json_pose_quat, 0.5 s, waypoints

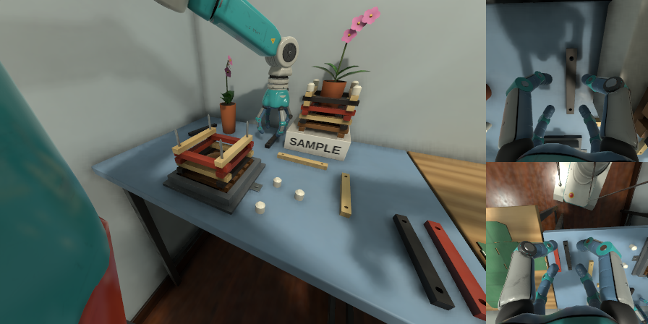R 301 -58 164, 1 0 -100, 50 86 1, 44, tips 0 -28 123, 28 0 123, 0 29 123, -28 0 123. L 580 360 40, 0 0 -100, 88 -47 0, 63, tips 0 38 123, 38 0 123, 0 -38 123, -37 0 123. Base. Head 45 33. Camera 140 63 245, 59 59 -54, 71 -71 0
{"right": {"position": [0.301, -0.058, 0.164], "rotation": [0.004, 0.262, 0.965, 0.003], "gripper": 0.044, "thumb": [0.000, -0.028, 0.123], "index": [0.028, 0.000, 0.123], "middle": [0.000, 0.029, 0.123], "ring": [-0.028, 0.000, 0.123]}, "left": {"position": [0.580, 0.360, 0.040], "rotation": [0.000, -0.858, -0.513, 0.001], "gripper": 0.063, "thumb": [0.000, 0.038, 0.123], "index": [0.038, 0.000, 0.123], "middle": [0.000, -0.038, 0.123], "ring": [-0.037, 0.000, 0.123]}, "base": [0.000, 0.000, 0.000], "head": [0.786, 0.575]}

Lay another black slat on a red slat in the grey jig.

{"right": {"index": [0.029, 0.000, 0.123], "ring": [-0.029, 0.000, 0.123]}, "left": {"position": [0.581, 0.360, 0.017], "index": [0.037, 0.000, 0.123]}}
